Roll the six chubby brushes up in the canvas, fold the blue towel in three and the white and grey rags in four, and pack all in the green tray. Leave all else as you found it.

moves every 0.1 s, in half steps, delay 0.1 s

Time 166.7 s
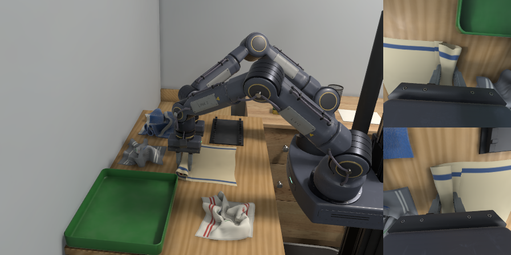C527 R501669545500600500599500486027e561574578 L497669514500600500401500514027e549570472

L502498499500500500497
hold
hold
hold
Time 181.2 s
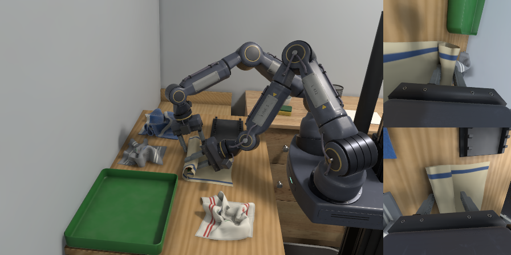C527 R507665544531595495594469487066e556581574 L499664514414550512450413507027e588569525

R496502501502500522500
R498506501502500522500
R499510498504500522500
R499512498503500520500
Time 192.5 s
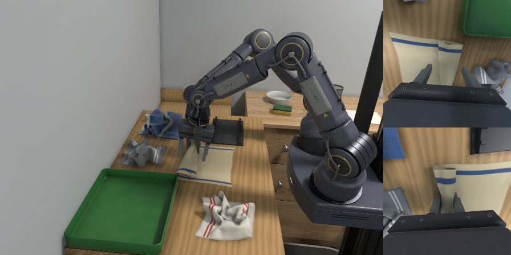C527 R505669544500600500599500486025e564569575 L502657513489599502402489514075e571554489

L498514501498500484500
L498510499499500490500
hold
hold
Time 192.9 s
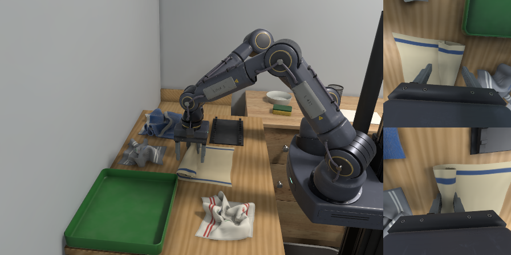C527 R505669544500600500599500486025e564569575 L502659513500600500401500514075e565559490

hold
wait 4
L502500499
L502504499
L502510499
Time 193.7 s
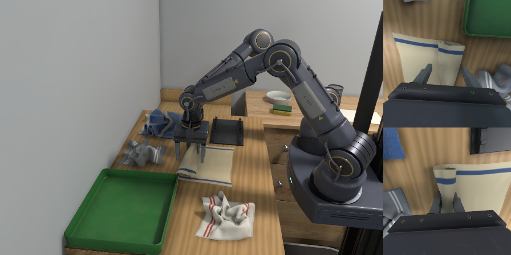C527 R505669544500600500599500486025e564569575 L502659513500600500401500514075e565559490

L502514499
L500518500e491512513
L500522500
L501524502
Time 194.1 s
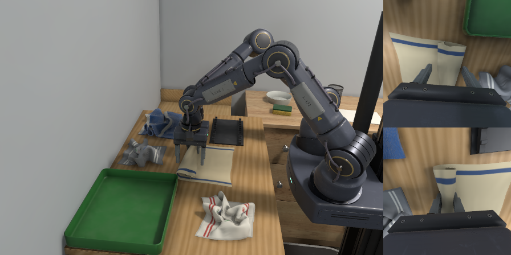C527 R505669544500600500599500486025e564569575 L501663513500600500401500514075e563561492

L502524499
L500520500
L500516500
L502512499
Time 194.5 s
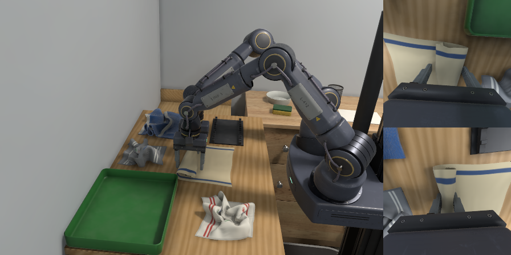C527 R505669544500600500599500486025e564569575 L501668513500600500401500514075e562563492

L502506499
hold
hold
hold
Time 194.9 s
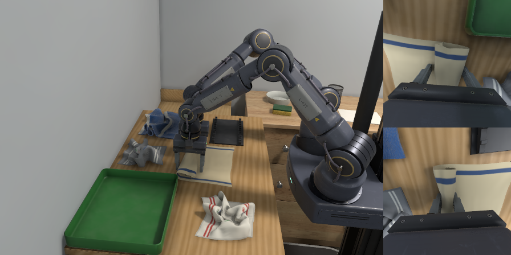C527 R505669544500600500599500486025e564569575 L501669514500600500401500514075e561564493

L502498499500500500497
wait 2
L502500499500500500497
hold
L502498499500500500497
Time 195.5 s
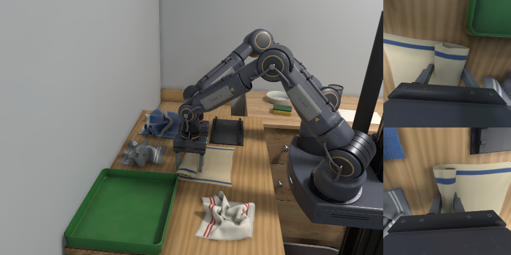C527 R505669544500600500599500486025e564569575 L501670514500600500401500514070e561564493

hold
L502498499500500500497
hold
L502500499500500500497
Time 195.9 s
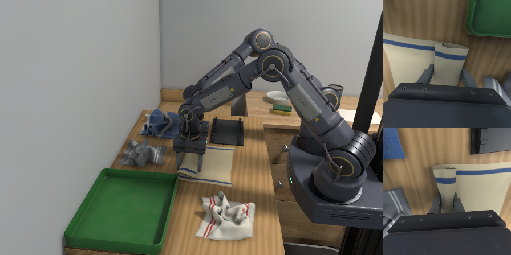C527 R505669544500600500599500486025e564569575 L501669514500600500401500514064e561564493

hold
L502498499500500500497
hold
L502498499500500500497
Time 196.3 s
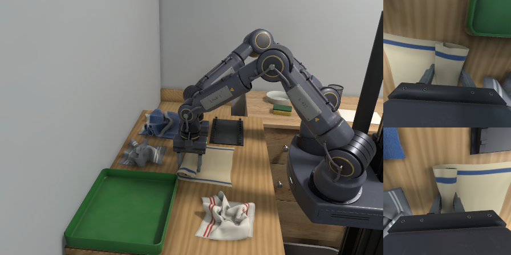C527 R505669544500600500599500486025e564569575 L501670514500600500401500514058e561564493

hold
L502498499501500502497
hold
L502498499500500500497
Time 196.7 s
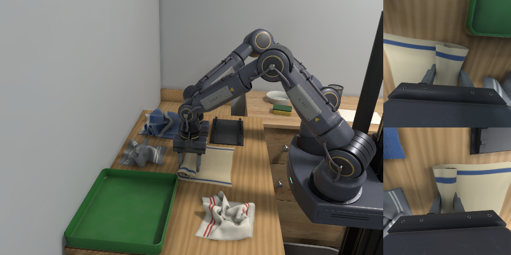C527 R505669544500600500599500486025e564569575 L501670514500600500401500514052e561564493

hold
L500500500500500500497
hold
L502498499500500500497
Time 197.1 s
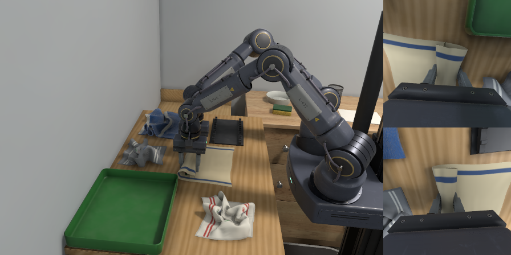C527 R505669544500600500599500486025e564569575 L501670514500600500401500514046e561564493

hold
L502498499500500500497
hold
L502500499500500500497
